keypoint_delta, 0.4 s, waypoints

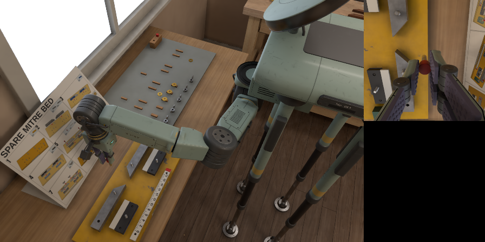R -242 857 510, 0 100 1, -91 0 41, 14. Base. Camera 1007, 1 79 61, 100 -1 0

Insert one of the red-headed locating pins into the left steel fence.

R478514339487499505512499494 B500500500
